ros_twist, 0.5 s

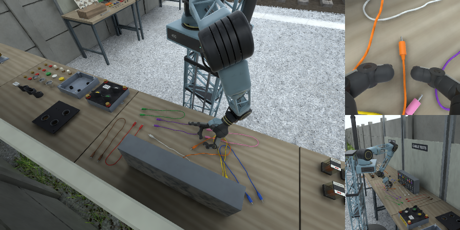R 356 340 41, 61 -29 -74, -33 -94 10, 23, tips 0 -24 158, 30 124 157, 0 22 160, -30 122 159. Camera 779 549 855, -43 -46 -78, -70 71 -3

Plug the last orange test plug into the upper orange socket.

twist: {linear: {x: 0.062, y: -0.028, z: -0.036}, angular: {x: 0.00, y: 0.00, z: 0.25}}
gripper: {position: 0.023}
thumb: {thumb_x: 0.000, thumb_y: 0.000, thumb_z: 0.000}
index: {index_x: 0.000, index_y: 0.000, index_z: 0.000}
middle: {middle_x: 0.000, middle_y: 0.000, middle_z: 0.000}
ring: {ring_x: 0.000, ring_y: 0.001, ring_z: -0.002}
